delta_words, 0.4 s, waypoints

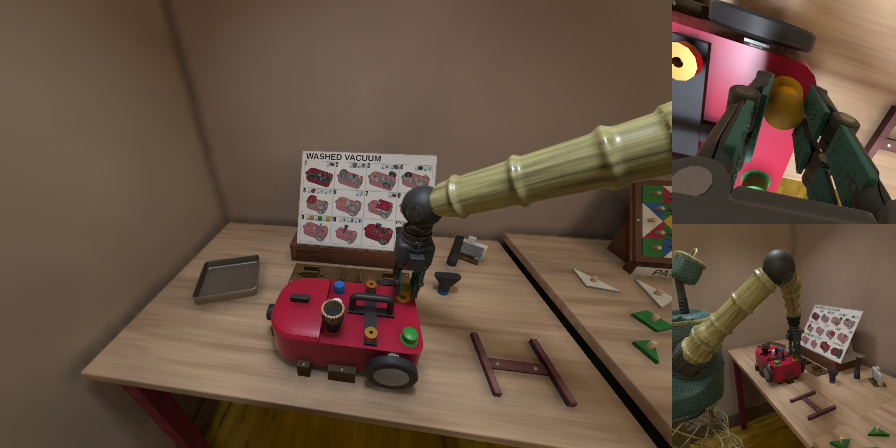R 181 459 445, 0 100 0, 99 0 -13, 29. Base. Camera 624, 0 52 85, 100 0 0

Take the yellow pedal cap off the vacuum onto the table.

R right 15 up 7 away 1 close 10 B500500500
